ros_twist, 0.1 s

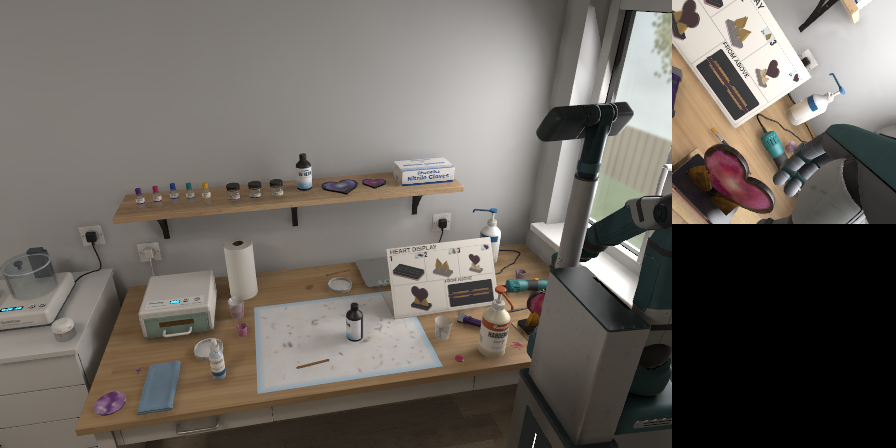R 101 405 249, 20 1 -98, -16 99 -2, 35, tips 15 22 124, 21 72 125, 4 72 126. Base. Camera -750 -819 1121, 8 89 -45, 99 -11 -2

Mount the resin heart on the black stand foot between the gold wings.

twist: {linear: {x: -0.001, y: -0.021, z: 0.015}, angular: {x: -0.06, y: 0.06, z: -0.01}}
gripper: {position: 0.035}
thumb: {thumb_x: 0.000, thumb_y: 0.000, thumb_z: 0.000}
index: {index_x: 0.000, index_y: 0.000, index_z: 0.000}
middle: {middle_x: 0.000, middle_y: 0.000, middle_z: 0.000}
cmd_vel: {linear: {x: 0.000, y: 0.000}, angular: {z: 0.00}}
